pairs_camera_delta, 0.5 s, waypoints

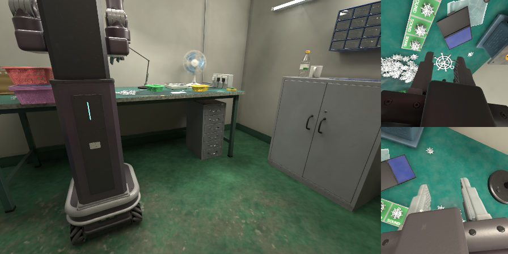R -634 -548 1451, -46 39 80, 58 -55 60, 50. L -807 -469 1305, -6 73 68, -64 -56 53, 35. Base. Camera 963, 2 -95 -32

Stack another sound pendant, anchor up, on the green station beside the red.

R: position x=+85 y=+71 z=-40 rotation rx=-32.8 ry=+31.0 rz=+7.4 | L: position x=-2 y=+66 z=+33 rotation rx=-21.8 ry=-6.1 rz=-6.6 grip=-6 | base forward=+0 left=+0 turn_left=+0.0
